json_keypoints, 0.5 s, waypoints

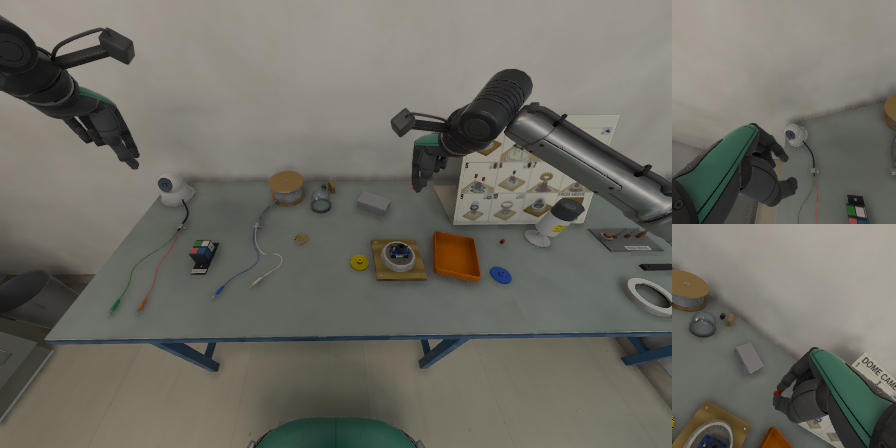R 596 -176 881, 2 -1 -100, 100 1 2, 0, tips 15 36 124, 16 55 126, 6 44 73, -10 40 64, -21 39 58. L 581 382 955, 0 0 -100, -87 -49 0, 14, tips 15 -26 125, 15 -67 126, 6 -43 75, -10 -40 66, -22 -39 60. Base. Head 0 32. Camera 202 -1 1178, 68 0 -74, 0 -100 0
{"right": {"points": [593.8, -175.6, 1000.6, 585.6, -176.4, 880.5, 605.6, -176.3, 880.8], "thumb": [14.9, 35.8, 124.4], "index": [16.0, 55.5, 125.8], "middle": [6.3, 43.6, 72.6], "ring": [-9.9, 40.0, 64.2], "little": [-20.9, 39.3, 57.7]}, "left": {"points": [580.9, 382.0, 1074.5, 566.6, 373.9, 954.5, 596.0, 390.3, 954.6], "thumb": [14.5, -26.3, 124.5], "index": [15.3, -66.6, 125.6], "middle": [6.3, -43.3, 74.6], "ring": [-9.7, -40.4, 65.9], "little": [-21.7, -39.0, 59.6]}, "base": [0.0, 0.0, 0.000], "head": [0.000, 0.563]}

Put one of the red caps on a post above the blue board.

{"right": {"points": [532.4, -170.6, 940.0, 524.2, -171.4, 819.9, 544.2, -171.3, 820.2], "thumb": [15.2, 37.8, 123.9], "index": [16.2, 53.4, 125.2], "middle": [6.2, 43.5, 72.4], "ring": [-10.0, 40.1, 64.2], "little": [-20.5, 39.3, 57.5]}, "left": {"points": [581.0, 382.4, 1074.3, 566.6, 374.2, 954.2, 596.1, 390.7, 954.3], "thumb": [14.5, -26.4, 124.5], "index": [15.2, -66.9, 125.6], "middle": [6.2, -43.1, 74.5], "ring": [-9.8, -40.4, 66.0], "little": [-21.5, -39.0, 59.7]}, "base": [0.0, 0.1, 0.000]}
